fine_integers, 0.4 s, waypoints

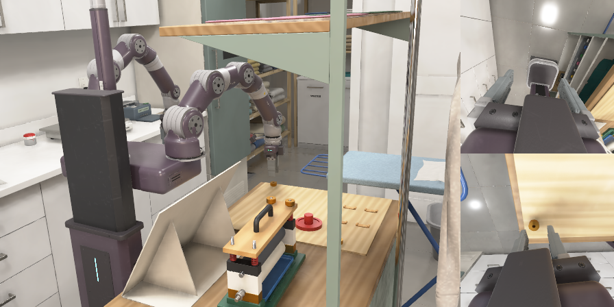R 526 -290 74, 2 1 -100, -99 -16 -2, 41. L 443 135 178, 0 0 -100, 0 -100 0, 94. Base. Camera -1117 -1024 693, 83 47 -28, 48 -88 -5
52612,-28960,7411,-23792,20277,-113,4135,44336,13471,17784,-31408,2,29,9400,0,0,0

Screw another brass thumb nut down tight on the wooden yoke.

53537,-28432,5689,-24477,19484,-78,4135,44403,13498,17754,-31414,2,19,9400,2,6,0
